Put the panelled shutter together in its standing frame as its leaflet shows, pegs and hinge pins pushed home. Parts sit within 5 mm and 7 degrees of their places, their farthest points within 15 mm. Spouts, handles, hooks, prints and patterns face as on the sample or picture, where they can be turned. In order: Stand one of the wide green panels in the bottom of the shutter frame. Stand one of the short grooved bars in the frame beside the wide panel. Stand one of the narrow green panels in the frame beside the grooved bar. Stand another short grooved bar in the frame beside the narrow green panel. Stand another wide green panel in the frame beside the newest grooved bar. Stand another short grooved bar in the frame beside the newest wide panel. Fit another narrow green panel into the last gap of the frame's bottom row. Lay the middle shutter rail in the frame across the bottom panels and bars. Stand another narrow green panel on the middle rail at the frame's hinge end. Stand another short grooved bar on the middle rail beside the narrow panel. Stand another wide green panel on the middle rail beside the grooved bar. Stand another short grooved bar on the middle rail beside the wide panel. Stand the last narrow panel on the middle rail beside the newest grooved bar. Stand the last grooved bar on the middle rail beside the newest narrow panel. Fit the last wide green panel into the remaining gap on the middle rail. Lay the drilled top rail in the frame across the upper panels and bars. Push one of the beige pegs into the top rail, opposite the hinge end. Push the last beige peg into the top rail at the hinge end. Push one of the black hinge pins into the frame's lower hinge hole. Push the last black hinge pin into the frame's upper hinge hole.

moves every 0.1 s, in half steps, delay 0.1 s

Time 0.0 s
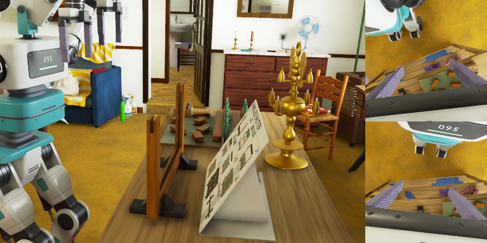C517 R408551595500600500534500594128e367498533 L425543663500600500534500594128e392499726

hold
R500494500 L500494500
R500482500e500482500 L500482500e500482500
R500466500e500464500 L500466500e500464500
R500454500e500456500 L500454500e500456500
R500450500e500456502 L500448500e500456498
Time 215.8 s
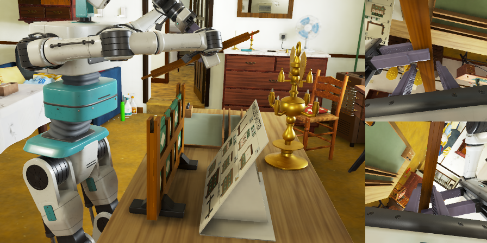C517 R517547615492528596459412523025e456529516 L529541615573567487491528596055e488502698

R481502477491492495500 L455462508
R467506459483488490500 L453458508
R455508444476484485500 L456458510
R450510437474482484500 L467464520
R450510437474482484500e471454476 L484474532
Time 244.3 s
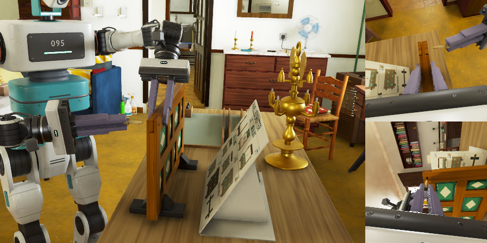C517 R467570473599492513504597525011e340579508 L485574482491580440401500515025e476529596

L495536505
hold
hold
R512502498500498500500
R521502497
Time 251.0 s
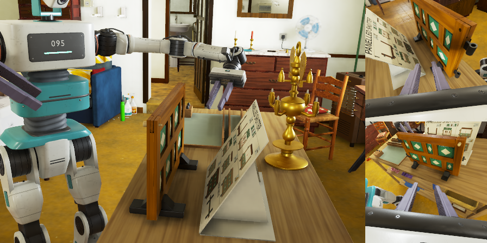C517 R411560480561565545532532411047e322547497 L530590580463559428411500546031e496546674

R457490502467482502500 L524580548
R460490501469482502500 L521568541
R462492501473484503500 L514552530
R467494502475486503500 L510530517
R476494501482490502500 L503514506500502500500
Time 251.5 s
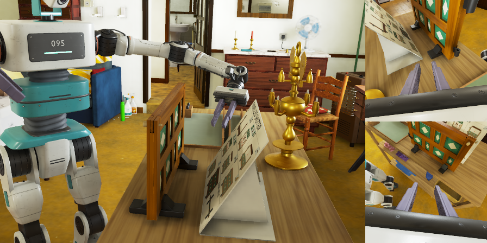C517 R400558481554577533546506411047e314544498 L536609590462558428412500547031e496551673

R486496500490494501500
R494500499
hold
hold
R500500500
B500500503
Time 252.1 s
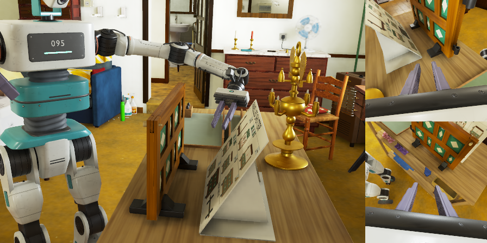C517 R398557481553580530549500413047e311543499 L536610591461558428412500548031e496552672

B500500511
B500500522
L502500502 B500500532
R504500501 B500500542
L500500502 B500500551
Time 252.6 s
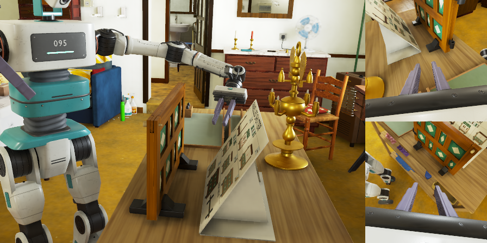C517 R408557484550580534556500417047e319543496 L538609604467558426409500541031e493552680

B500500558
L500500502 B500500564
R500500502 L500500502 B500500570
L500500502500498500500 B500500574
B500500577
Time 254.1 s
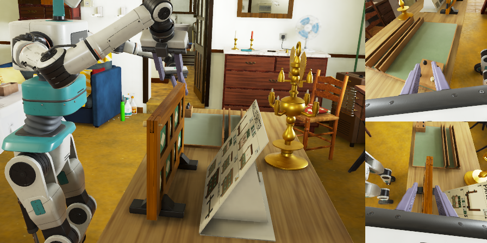C517 R494557551512580559598500479047e421543497 L502610728529558424406501465031e417552751

R500500498 B500500522
L500500498 B500500511
R499500496 L503500496500502500500
hold
hold
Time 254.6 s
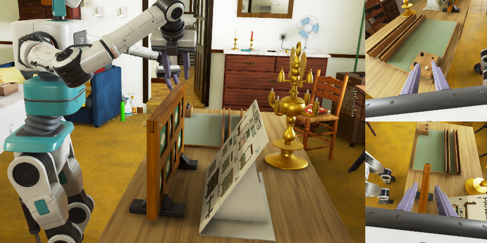C517 R497557558509580560599500484047e430543501 L497610734533558425408501460031e408552754

hold
R500514502 L497510508
R498530502 L496520512
R497534504 L500524498
R499526504 L506522487500502502500
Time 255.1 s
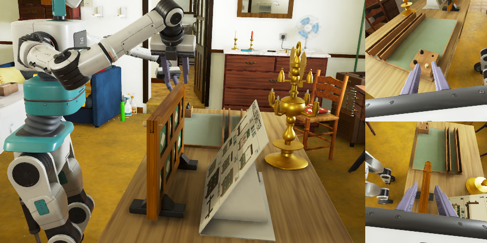C517 R497562558509580560599500484047e428545500 L496612736533558425408501460031e409553753

R500516502 L506512489
R500506500
hold
L500500500
L500502498
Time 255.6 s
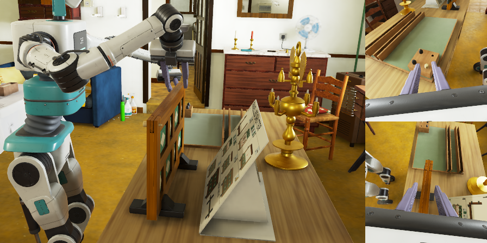C517 R497564558509580560599500484047e427546500 L497615734531558425408500461031e411555752

R503506508 L503512492
R506512519500500498500 L506522485500498498500
R505520525 L511526475
R505526525 L512524471
R505530525 L512520473
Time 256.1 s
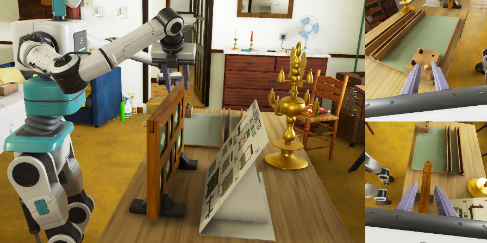C517 R498568563510580560599499484047e428548500 L499619730533558425408501460031e411556752

R505530523 L509514481
R502524518 L505508491
R502518514 L500502498
hold
R500502502
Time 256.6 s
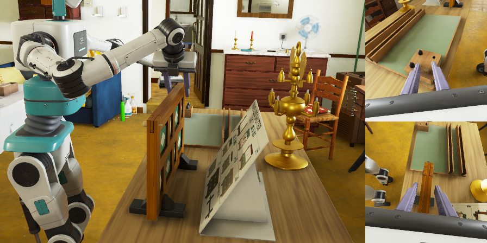C517 R499574568510580560599500484047e428550501 L500622726533558425408501460031e412558751

R500500500500500500460 L500500500500500500469
R500500500500500500460
R500500500500500500460
R500500500500500500463
hold
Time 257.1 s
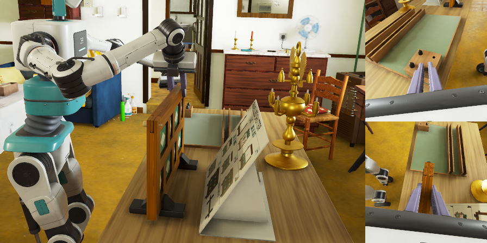C517 R498574568510580560599500485025e428551501 L500622726533558425408501460012e412558751

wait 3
L500498500
L500484500
L500468500
L500456498
L499450494500502498500
L496452473503506492500
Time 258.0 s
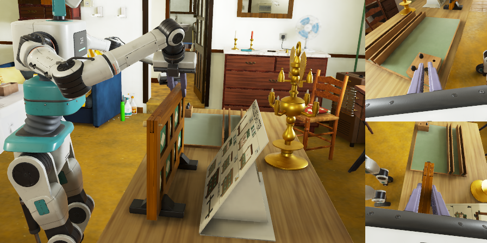C517 R499574568510580560599500485025e428551501 L500616726533558426408501460012e410555753

L492460451506508485500
L492462426509512477500
L488464412510516473500
L487466403510518471500
L485466401510518471500
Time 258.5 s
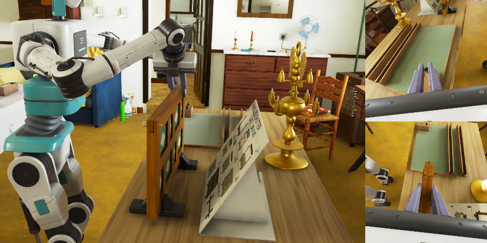C517 R499574568510580560599500485025e428551501 L498604711535558427407518470012e401549757

R500506498 L485466403512516469500
R500512498 L487464403512516469500
R500520498 L487464403510518471500e504490501
R498526498 L487466401510518471500
R499530496 L487466401512518471500
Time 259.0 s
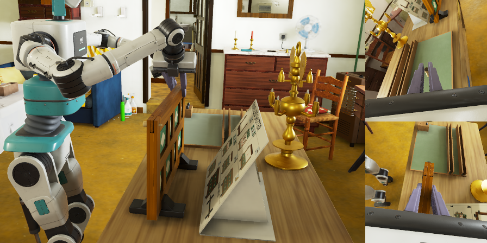C517 R499574568510580560599499484025e428551501 L494595684540556427413547488012e398547758

R499532496 L487466401512518471500
L489468400510516471500
L489472400510516471500
L487474397512518469500
L487476397512516469500
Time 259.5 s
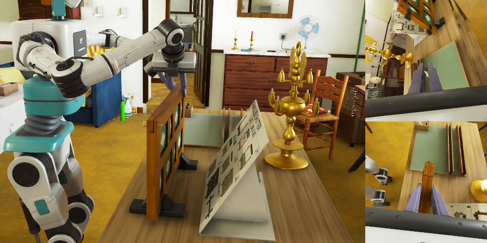C517 R498574568510580559599499485025e428551501 L491586657544552426429570508012e405547756

L487480397512516471500e565498468
L487482397512516471500
L487484397512516469500
L487486397512516469500
L489486398512516471500
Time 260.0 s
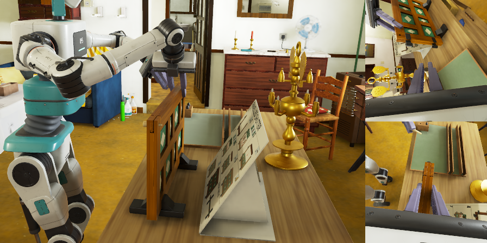C517 R498574568510580559599499485025e428551501 L486580628546548425455585526012e423549747

L489484398512516471500
R499532496 L487484397512516469500e569508422
L487484397512516469500
L487486399512516471500
L489488404512516471500
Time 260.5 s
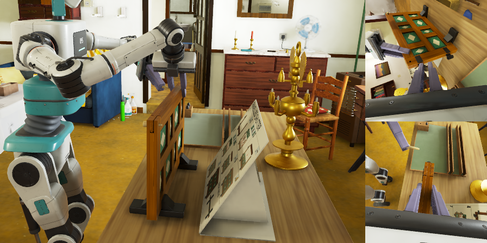C517 R498574568510580559599499485025e428551501 L482575600547543423485590542012e443552726

L493490418509514477500
L500492437506510483500
L513496461503506490500
L521498481503502496500
L517500492
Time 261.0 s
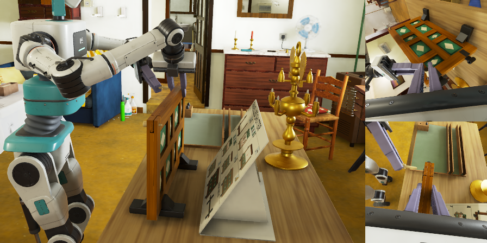C517 R498574568510580559599499485025e428551501 L481572581547540421508587549012e452552709

hold
hold
hold
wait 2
L505504495
L505506495
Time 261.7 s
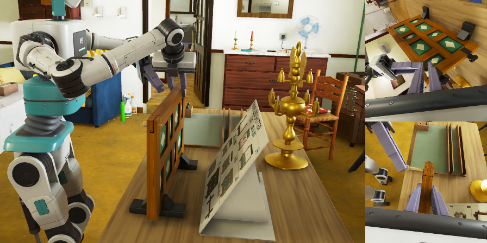C517 R498574568510580559599499485025e428551501 L483572580547540422508587549012e452551708

hold
hold
hold
L510500497500498500500
L517498496500496500500
L519498494
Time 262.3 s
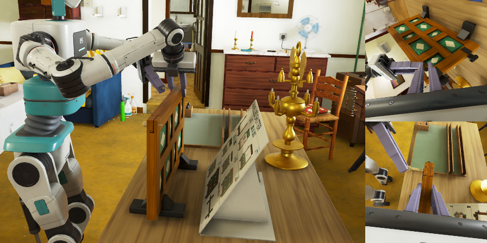C517 R498574568510580559599499485025e428551501 L484572580548540422508587549012e453551707

L519500496
L517502496
L519502496
hold
hold
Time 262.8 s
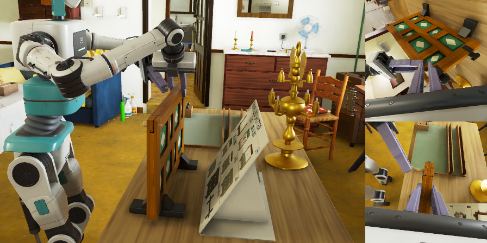C517 R498574568510580559599499485025e428551501 L487572579548541422507587549012e453551706

hold
R494532497502500502500 L522504499
R490534499502498502500 L533504498e502490500
L538502499
R490534499 L541502497
L539502497500496498500
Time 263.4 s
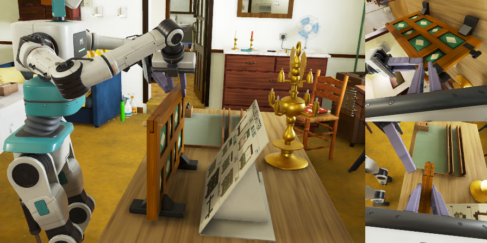C517 R498574568511580560599498485025e428551501 L490572579547540421507587549012e453549707

L536502499
R488534500 L532502500
R484534502 L530502502
R482534502501496504500 L530502504
R477534503 L534502504
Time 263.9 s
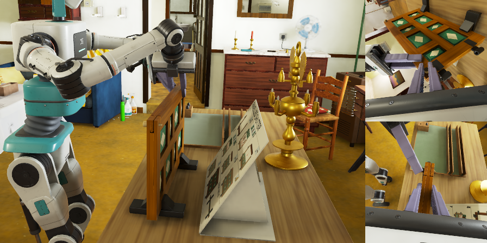C517 R498574568511579560599498485025e428551501 L494572578546540421508587549012e453548706

R473534504499494504500 L538502505
R471534506 L544502506
R467536508499492504500 L550504507
R462536509 L552504507
R460536509 L555502509
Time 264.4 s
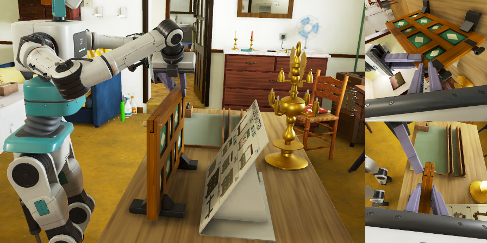C517 R498574568511579560599497485026e428552501 L494572578544540420508587548012e453547706

R502502498500500500500 L502502498500500500500
hold
R501502496
hold
hold
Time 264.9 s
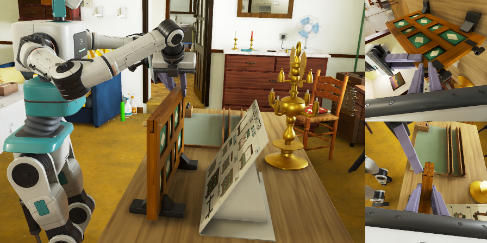C517 R499574568511579560599498485025e428552501 L494572578544540420508587548012e453547707

R492520497500500502500
R486534496499500504500
R493536493
R497536492499502504500 L502502498500500500519
R499536492
hold
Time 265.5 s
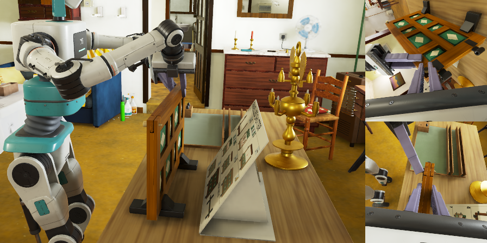C517 R498574568511579561599498485025e428552501 L494572578544540420508587548012e453547706

hold
hold
hold
L501502496
L492502499
L482502500
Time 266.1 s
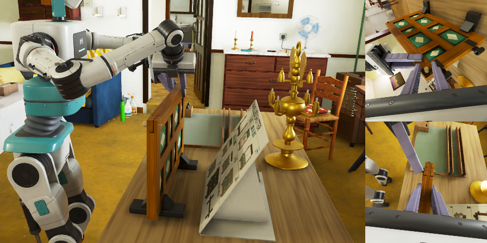C517 R498574568511579561599498485025e428552501 L494572578544540420508587548031e453547707

L480502501
L482502502
L492502501
hold
hold
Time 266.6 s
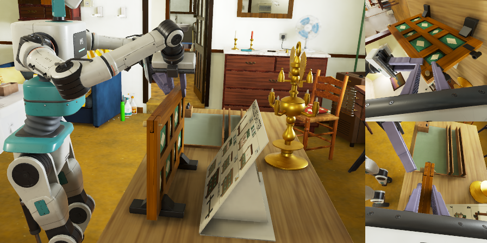C517 R498574568511579561599498485025e428552501 L489572580544540420508587548031e453549708

L503502496502500500469
hold
L503504496500500500500
hold
hold
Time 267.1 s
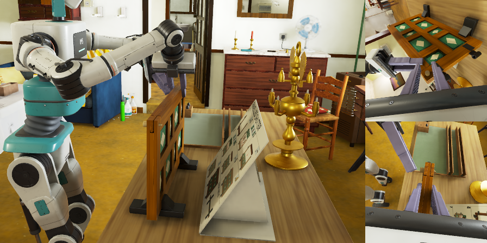C517 R498574568511579561599498485025e428552501 L489572580544540420508587548027e453549708

hold
L504502497
L510502497
R497536492 L518502498
R493536493497500504500 L520504499
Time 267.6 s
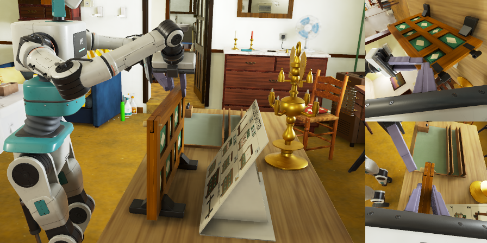C517 R498574568511579561599498485025e428552501 L490572580544540420508587548000e453549708

R491536495497498504500 L518504498
R486536496 L518502498
R484538498 L524500501
R480538497497496504500 L528500502
R476538499 L534502504
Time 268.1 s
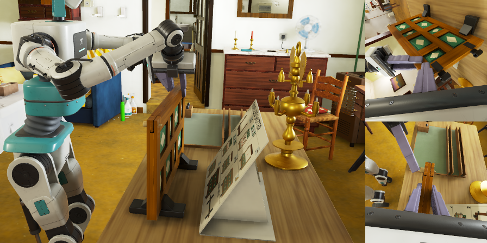C517 R498574568511579561599498485025e428552501 L492572579542540419508588548000e453547708

R474538501497494504500 L540502505
R469538502 L544500506
R465538503497492506500 L550500507
R463538505497492506500 L555502509
R502502498500500500500 L502500498500498500500
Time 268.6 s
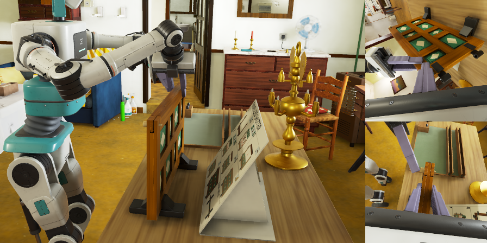C517 R498574568511579561599497485026e427552500 L492572579539541417508588547000e453546708

L502500498
hold
L504502499500498498500
hold
R500502498500500498522
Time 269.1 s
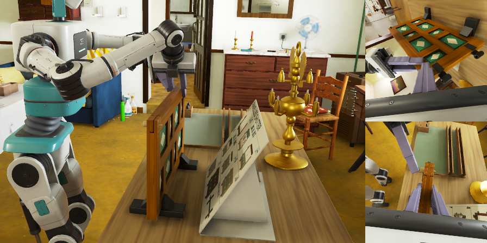C517 R499574568511579561599498485025e428552501 L491572579539541417508588547000e453546708

hold
R500502498
hold
hold
hold
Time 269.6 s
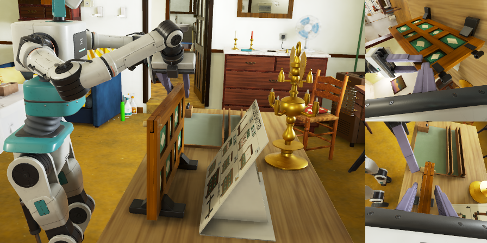C517 R498575567511579561599497485047e427552500 L491572578539541417509588547000e453546708

R499494494 L497498510
R498480484 L487492522
R495466475500502502500 L481490538499498504500
R494456469499504504500 L482496556497494510500
R495458475501508506500 L492508574494490517500
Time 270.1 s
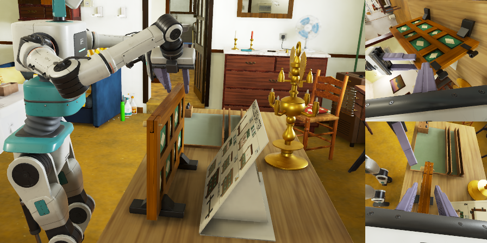C517 R498569563511579561599498484047e427550500 L489570585540541418506588547000e451546713

R498468488502516512500 L505522587491486525500e458504575
R499474496504522519500 L512528594490484529533
R500474500503526521500 L513532597490484531500
R500472500503528521500 L515532597490482531500
R500470500503530523500 L515530599490482531500
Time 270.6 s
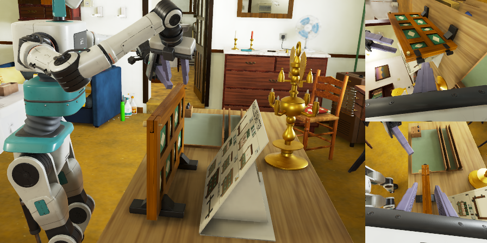C517 R497560561511579561593513466047e428546500 L490577610541544420477590537006e439547733

R500470500503530523500 L513530599490482531500
R500470502503528523500 L515530597490482531500
R500470502505528523500 L515532597490482531500
R500470500505530521500 L513530597490482531500
R500470500503530521500 L513530597490482531500
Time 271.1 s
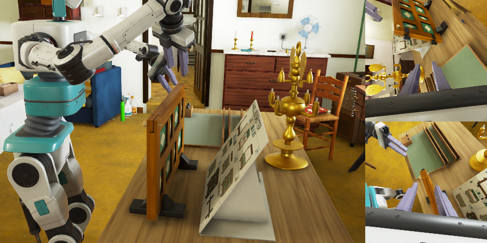C517 R497552561511579561575533443047e430541502 L494585637542548423446582521033e422547748

R500470500503528523500 L513530597490482531500
R500472500503528523500 L513530597490482531500
R500476498503530523500 L513530597490482531500e459498519
R499482492505530523500 L513530597490482531500e468496514
R500488488505528521500 L513530597490482531500e477498509
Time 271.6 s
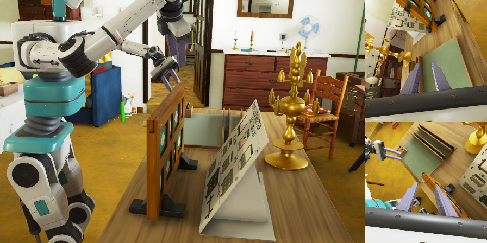C517 R497544560511579560547549427047e432537504 L498593664540552425423564502033e408549755

R498496484503528521500 L513530597490482531500
R496502481503530523500 L513530597490482529500
R497508477503530523500 L513532599490482531500
R497512475503528523500 L513530597490482531500
R496516473505528523500 L514530595490482531500
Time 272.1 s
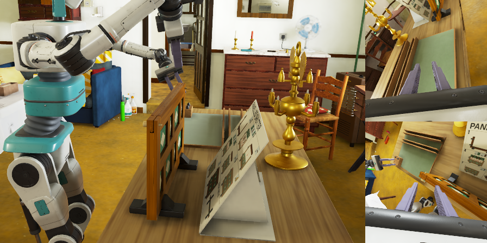C517 R496544555511580560514558420047e431535502 L501602692537555425409538482033e403549756

R496516473505530523500 L513530597490482531500
R496514473503530523500 L514530595490482529500
R497514475503528521500 L512530592490482527500
R497516473503528521500 L512528576493484525500
R496516473503530523500 L511524554495488520500
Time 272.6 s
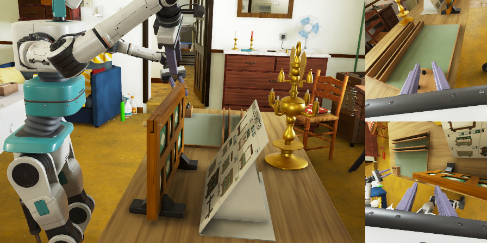C517 R495548548511579560479561423047e427537499 L504610718534557425407509464033e409553754

R496514473503530523500 L511522526498492512500
R496514473503528523500 L512520500e519502490
R496516473505528523500 L510516489
R496516473505528523500 L505508493500500500500
R496514473503528523500 L500502498
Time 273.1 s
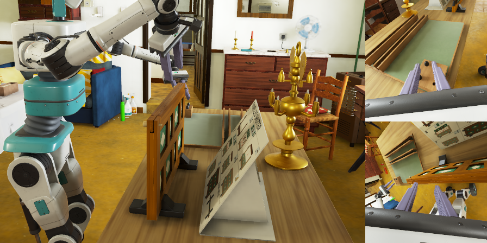C517 R494552540510579560446555436047e424537497 L507615721533558426408501460033e415555750

R495514475503530523500
R495514475503530521500
R496514473503528521500
R497514473503528523500
R497514473503530523500
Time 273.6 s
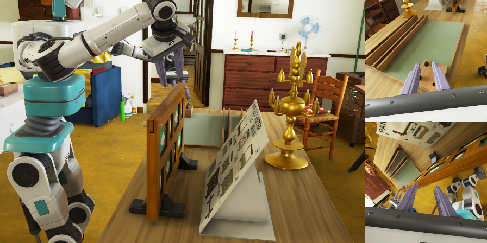C517 R493556533510580560420542457047e421538495 L507614721533558425408501460033e415555750

R496514473503530523500
R496516473503528523500
R497516473503528523500
R497514473503530521500
R495514475503530521500
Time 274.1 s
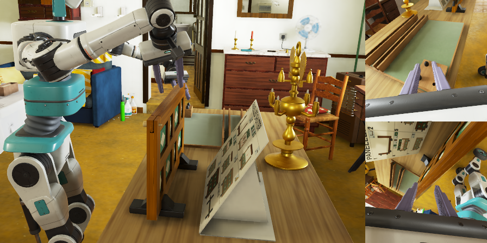C517 R492560526509580560404524483047e419539494 L507615721533558425408501460033e415555750

R495514475505528523500
R495514475503526523500
R497514477503526521500
R496510481502522514500
R498508486501514510500
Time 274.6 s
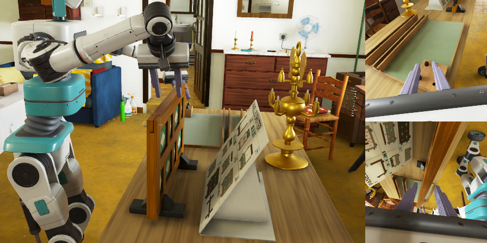C517 R491564519509579560401504510047e417539493 L507615721533558425408501460033e415555750

R499504492501508506500
hold
hold
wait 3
L498498502
hold
